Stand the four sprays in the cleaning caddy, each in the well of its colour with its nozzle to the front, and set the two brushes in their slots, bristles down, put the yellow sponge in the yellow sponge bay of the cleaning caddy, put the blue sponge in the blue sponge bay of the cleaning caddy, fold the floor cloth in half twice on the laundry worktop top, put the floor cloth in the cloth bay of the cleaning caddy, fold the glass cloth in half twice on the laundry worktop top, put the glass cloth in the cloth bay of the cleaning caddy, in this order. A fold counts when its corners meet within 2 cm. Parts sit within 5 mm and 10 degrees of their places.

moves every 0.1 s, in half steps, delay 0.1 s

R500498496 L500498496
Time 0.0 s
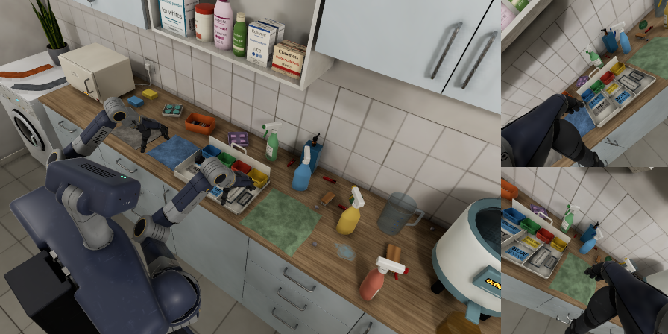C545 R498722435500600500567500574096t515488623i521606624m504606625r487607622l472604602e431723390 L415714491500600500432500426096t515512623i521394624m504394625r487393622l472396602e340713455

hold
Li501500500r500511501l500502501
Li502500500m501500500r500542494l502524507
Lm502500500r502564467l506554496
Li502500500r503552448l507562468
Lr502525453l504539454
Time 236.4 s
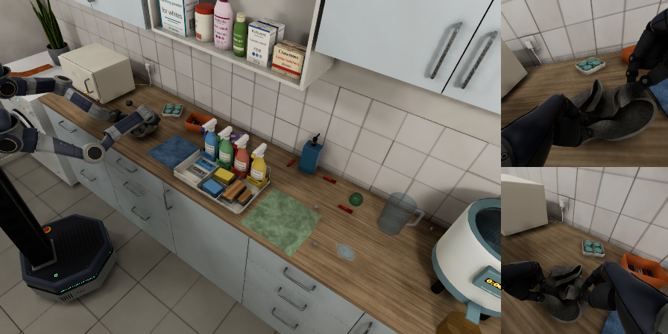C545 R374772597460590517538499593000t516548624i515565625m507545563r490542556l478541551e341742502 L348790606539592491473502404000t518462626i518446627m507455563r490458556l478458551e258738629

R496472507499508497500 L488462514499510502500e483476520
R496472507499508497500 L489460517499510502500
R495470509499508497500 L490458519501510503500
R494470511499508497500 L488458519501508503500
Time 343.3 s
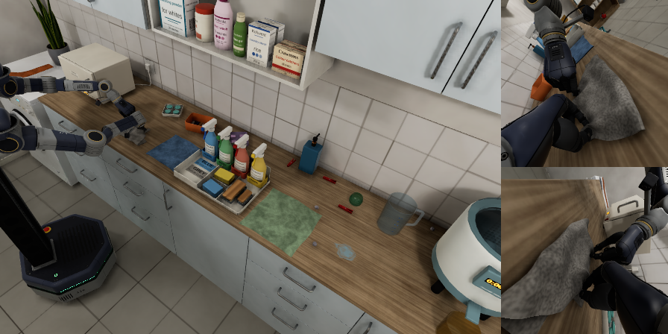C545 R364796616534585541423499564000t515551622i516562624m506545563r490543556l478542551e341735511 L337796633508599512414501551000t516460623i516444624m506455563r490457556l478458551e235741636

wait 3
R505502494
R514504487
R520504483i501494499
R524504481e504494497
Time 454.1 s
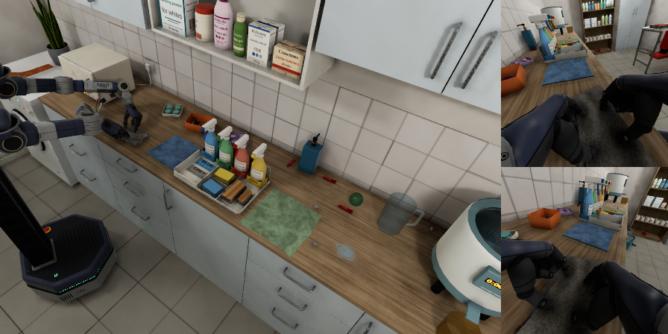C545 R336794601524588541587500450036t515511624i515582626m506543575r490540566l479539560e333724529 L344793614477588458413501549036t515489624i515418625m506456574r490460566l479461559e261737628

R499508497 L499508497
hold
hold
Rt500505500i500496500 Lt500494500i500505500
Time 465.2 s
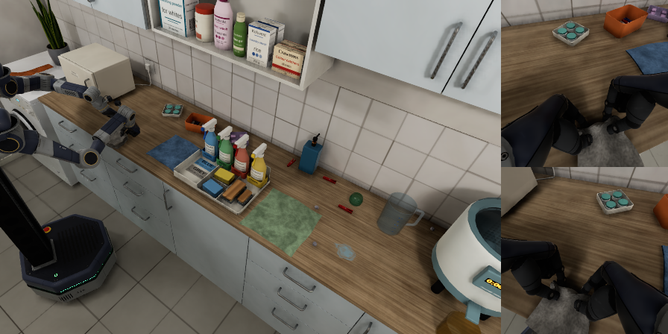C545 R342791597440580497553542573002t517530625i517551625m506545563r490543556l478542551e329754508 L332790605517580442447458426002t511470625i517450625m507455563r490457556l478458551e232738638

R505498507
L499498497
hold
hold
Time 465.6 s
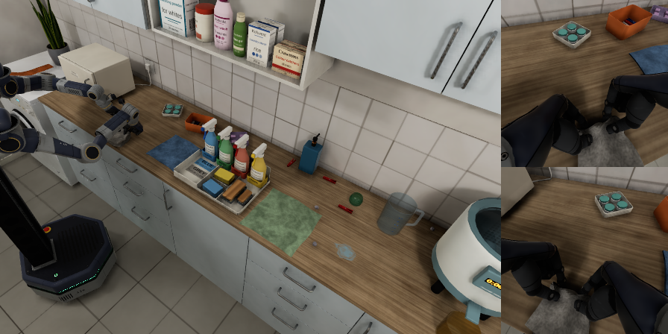C545 R344791601439579497553543573002t516530625i517551625m506545563r490543556l478542551e330751511 L334791608517579441448457427002t511470625i517450625m507455563r490457556l478458551e234738638

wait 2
L499498497
Rt500514496i502491496m500500501r500500501l500500501 Lt505486496i502508497m500500501r500500501l500501501
Rt499502498i500506500m500499505r500500503 Lt504497499i499493501m500501505r500503503l500500503
Rt499491499i499518500m500501508r500498507l501498504 Lt504509500i498475502m500501506r500504506l501502507
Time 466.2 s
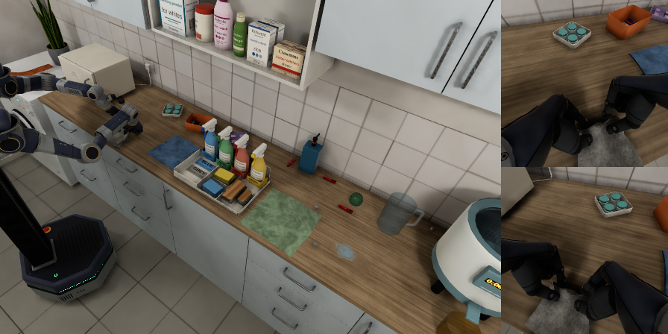C545 R344791601439580498553543573002t516530625i517551625m506545563r490543556l478542551e330752511 L334791608517579441448457427002t511470625i517450625m507455563r490457556l478458551e234738638

Rt498487499i498522500m500499510r500498508l501498507 Lt503513500i498478501m500502508r500502505l501502507
Rt499485500i498523499r500498506 Lt502515500i499479498m500500506r500500504
Rt500492500i499512499r500499503 Lt500507500i499492498m500500505r500500502l500501503
Rt500498501i500504500r500500502l500500502 Li500497499r500500502
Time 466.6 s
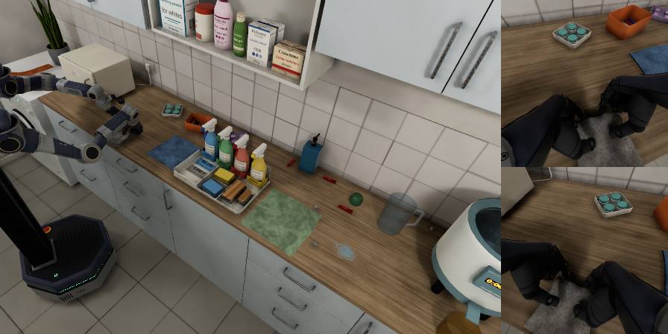C545 R344791601439579498553543573024t515519624i515573626m506544573r490541564l479539557e330752511 L334791608517579441448457427024t515481625i515427626m507457571r490460562l479460558e234738638

Rt500501500i500499500r500500501 Lr500500502
Rt500501500 Lr500500502
Ri500499500 Lr500500502
hold
R500498500 L500500500
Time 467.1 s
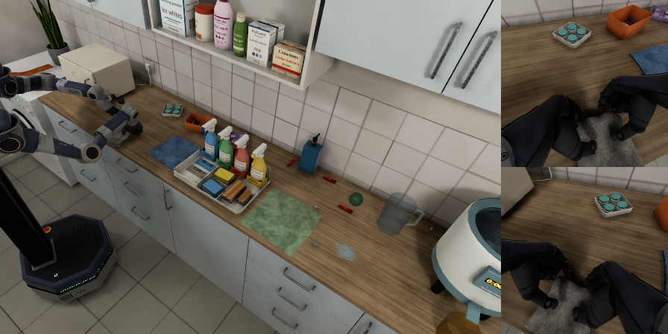C545 R344791601439579498553543573027t515517624i515576625m506544574r490540566l478539559e330752511 L334791608517579441448457427028t515483625i515424625m507457574r490460565l478461560e234738638

R502498501 L502500501
R502498501 L502498501
R502500501 L501498503
R502498501 L501498503
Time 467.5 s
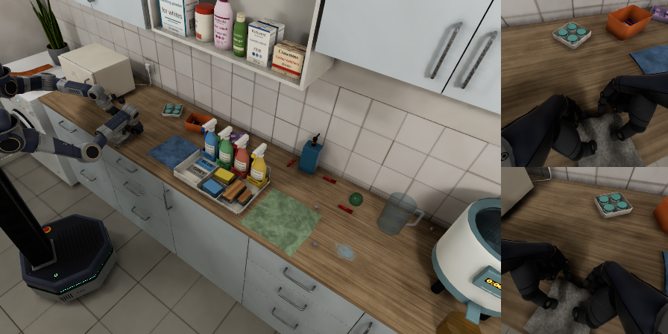C545 R345791601439579498553543573027t515517624i515576625m506544574r490540566l478539559e330751512 L334791609517579441448457427028t515483625i515424625m507457574r490460566l478461560e234738638

R502490501 L502490501
R500480500 L500480500
R498470499 L500470500
R499462497 L498462499e507478508
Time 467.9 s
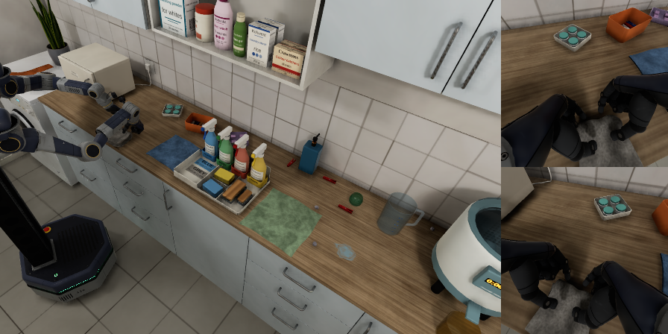C545 R345788602439579497553543573027t515517624i515576625m506544574r490540566l478539559e331750513 L335788610517579441448457427028t515483625i515424625m507457574r490460566l478461560e234737638

R503458495 L495458497e502476510
R506458488 L488458498e494480508
R507462483 L482464500
R506470480 L482470500
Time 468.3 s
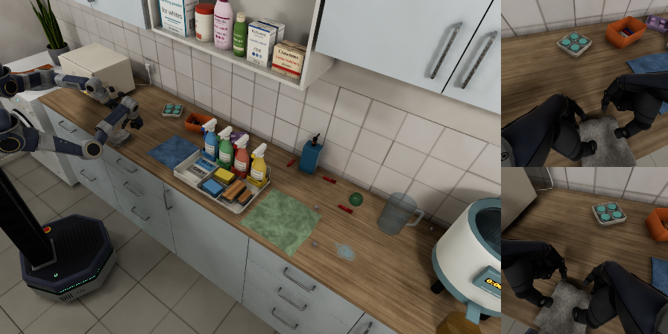C545 R346779601440580498553543573027t515517624i515576625m506544574r490540566l478539559e333747513 L333779610517579441448457426028t515483625i515424625m507457574r490460566l478461560e234733640

R504482484 L487480500
R502492492
hold
L499500497
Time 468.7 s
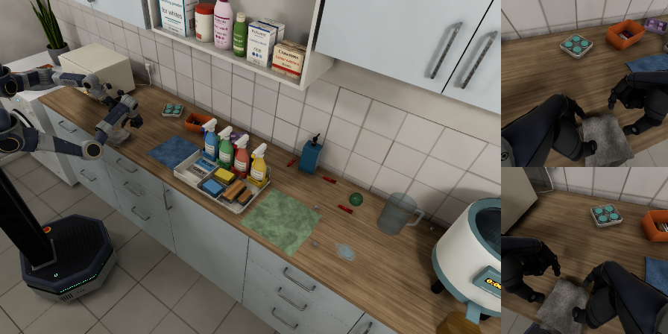C545 R347776599439580498553543573027t515517624i515576625m506544574r490540566l478539559e334747511 L331776610517579441448457427028t515483625i515424625m507457574r490460566l478461560e231731641

hold
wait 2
Le505534487
Le507568470
Le509576462
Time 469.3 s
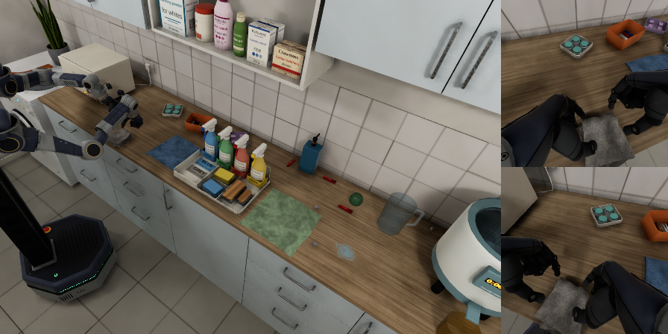C545 R347776599439579498553543573027t515517624i515576625m506544574r490540566l478539559e334747511 L331776610517579441448457427028t515483625i515424625m507457574r490460566l478461560e231734640

Le513570457
Le517566455
Le520560454
L499498497e521554450
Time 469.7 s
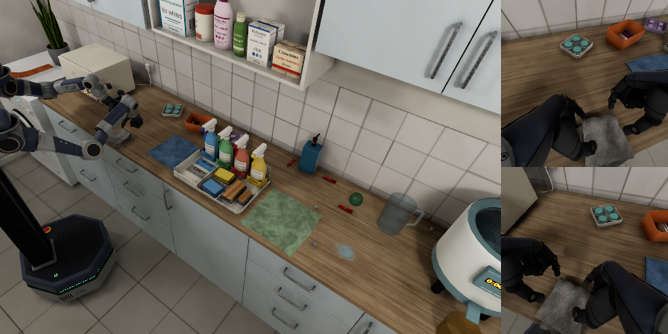C545 R347776599439579498553543573027t515517624i515576625m506544574r490540566l478539559e334747511 L331776610517579441447457427028t515483625i515424625m507457574r490460566l478461560e234750630

Le524548449
Le524542449
Le526538450
Le526532450
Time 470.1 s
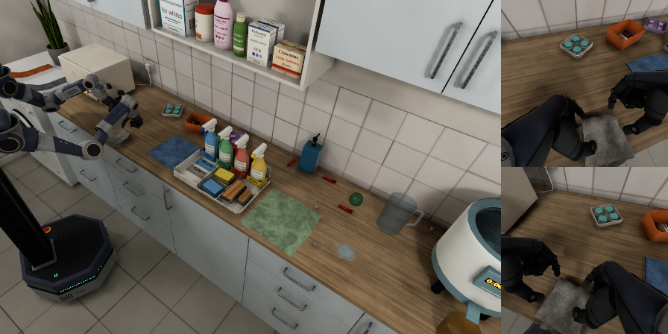C545 R347776599439579498553543573027t515517624i515576625m506544574r490540566l478539559e334747511 L331776610517579441447457427028t515483625i515424625m507457574r490460566l478461560e238761619

Le527528453
Le526524455
Le526520455
Le526516455
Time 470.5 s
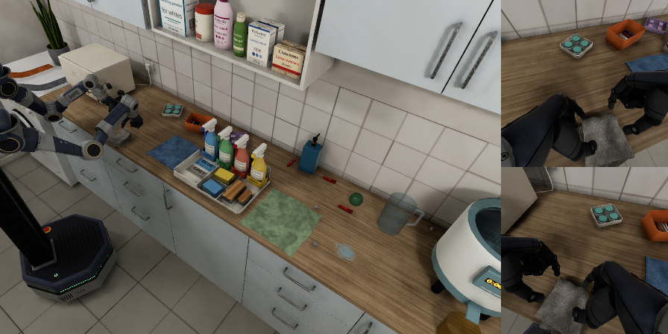C545 R347776599439579497553543573027t515517624i515576625m506544574r490540566l478539559e334747511 L331776610517579441447457427028t515483625i515424625m507457574r490460566l478461560e243768608

Le527514458
Le526510459
Le525508461
L498500499e525506461
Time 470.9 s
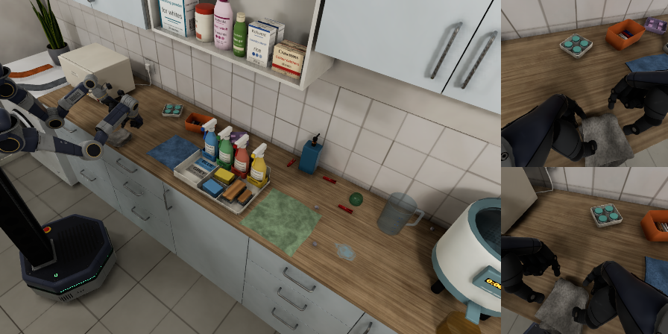C545 R347776599439579498553543573027t515517624i515576625m506544574r490540566l478539559e334747511 L331776610517579441447457427028t515483625i515424625m507457574r490460566l478461560e249771599

Le525504461
Le527500462
Le527498462
Le526498464
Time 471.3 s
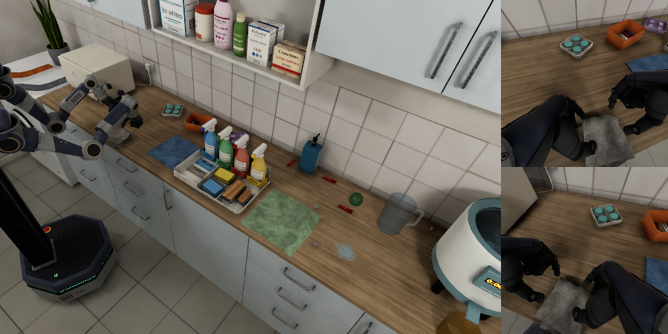C545 R347776599439579498553543573027t515517624i515576625m506544574r490540566l478539559e334747511 L331776610517579441447457427028t515483625i515424625m507457574r490460566l478461560e254772590

Rt500496500i500504500 L499498497503500499500t500496500i500503500e525496466
R501498489506500489500t500492500i500508500e505508482 L490498493511502497500t500487500i500512500e504504471
R508496477511500479500 L481498488520504492500i500512500
R511494463519502467500 L469500482532504487500t500495500i500506500
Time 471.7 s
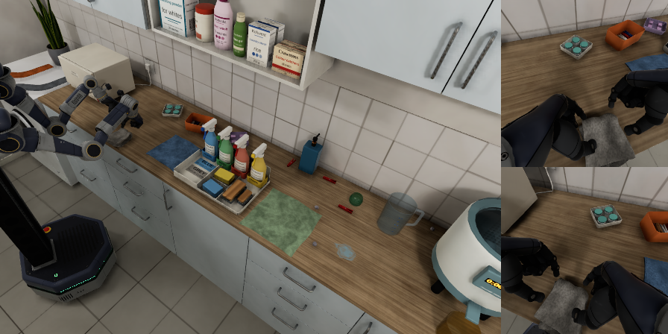C545 R348776598442581499555540574032t515514624i515580625m506544574r490540566l478539559e334748510 L330776610518581443446460426022t515479625i515427626m507457574r490460566l478461560e257772582

R512494455524504458500 L461502475540506485500t500494499i500506499m500500499r500499499l501500499
R514494451527504453500 L458504472545508483500t500498500i500503500m499500500r500499500l501500500
R514496451527502453500 L460506472546508481500t500497499i500503499
R514500451529502454500 L462510473546508481500t501493498i501507498m500500499r500500499l500500499
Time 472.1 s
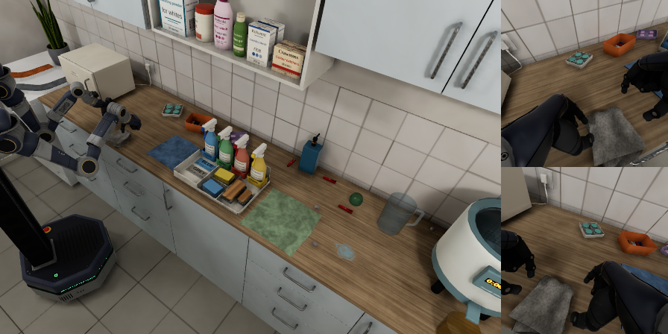C545 R352776589469594515564509576039t515510624i515584625m506544574r490540566l478539559e329760494 L323777606525591467440488421008t515470624i515437625m506457573r490460565l479461559e241779575

R515506454529502454500 L463516472546508481500t500498500i500502500m500500501r500500501l499500500
R515508454527502453500 L465522468546508481500t500495499i500505499m500500499r500500499l500500499
R513512453527502453500 L468528465544508480500t500493498i501507498m500500497r500500497l500500497
R513514453527502453500 L472532467544506480500t500503501i500497501m500500501r500500501l501500501
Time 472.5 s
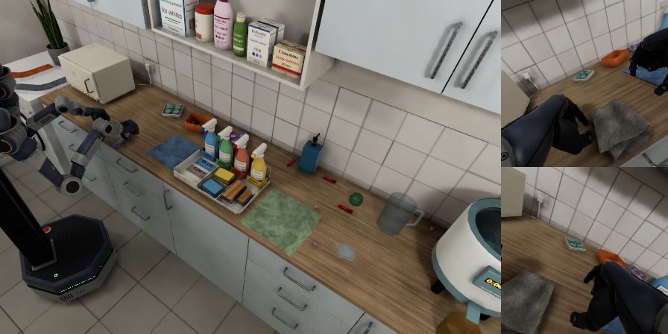C545 R357777580503594535562470573039t515510624i515584625m506544574r490540566l478539559e311774480 L316781601537593499436525427002t515466624i516440625m506457574r490460565l478461559e213780568

R514516456526502455500 L474534468543506482500
R513512466521502464500 L476532467541508483500i499493502m500500502r500500502l500500502
R510508476516502474500 L480532469537508485500m500500501r500500501
R507506481509502482500 L483530473534506486500e460478504
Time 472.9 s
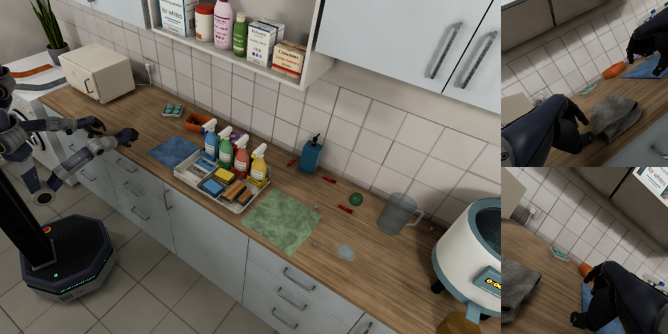C545 R361779571533579551548439563039t515510624i515584625m506544574r490540566l478539559e282781476 L310787595550583525438555444005t515468624i516438625m506457574r490460566l479461560e190772565

R504504488505502491500 L485524476529506488500
L489516483521506491500
L493506492512502495500
L496500498
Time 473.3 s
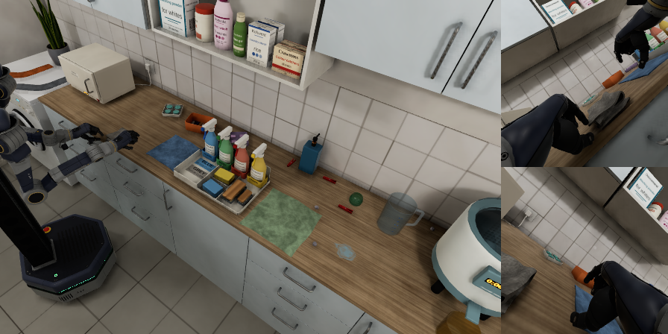C545 R363779569540574555543433560039t515510624i515584625m506544574r490540566l478539559e275781477 L307792591558571539441570460006t515469625i516438625m506457575r490460566l479461559e183769567

hold
hold
hold
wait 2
L499498502
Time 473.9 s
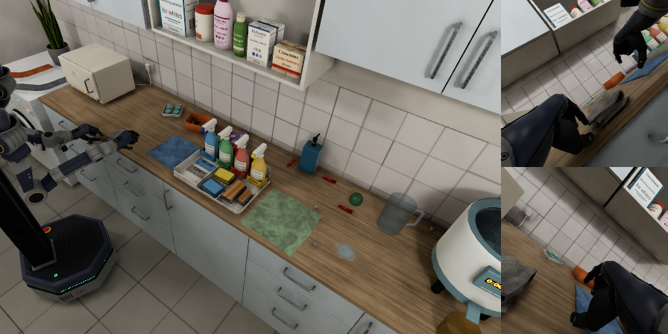C545 R363780569539574554543433560039t515510624i515584625m506544574r490540566l478539559e276781477 L307793591559570540442571461006t515469625i516438625m506457575r490460566l479461559e183768567

hold
hold
L505500503t500501500i500499500
L511502506t500502500i500498500
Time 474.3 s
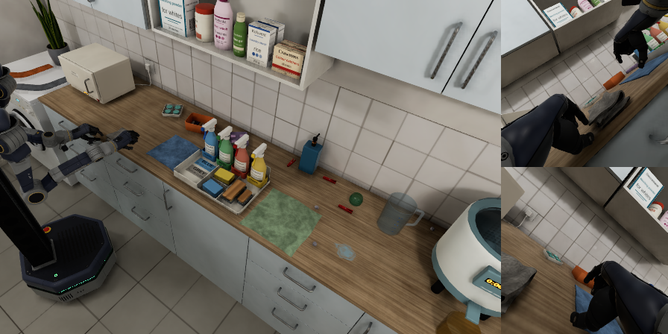C545 R363780569539574554543433560039t515510624i515584625m506544574r490540566l478539559e276781477 L307793591559570540442571461006t515469625i516438625m506457575r490460566l479461559e183768567

L512502506
L512502506499498497500i499498500
L514500507
L513498509500500500500
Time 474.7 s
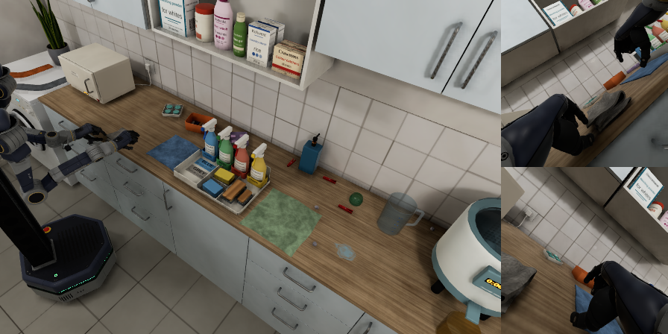C545 R363780569539574554543433560039t515510624i515584625m506544574r490540566l478539559e276781477 L311793593559570540443572460009t515471625i515436625m506457575r490460566l479461559e186770567

L511498508
L512498506
L511500508
L510500507
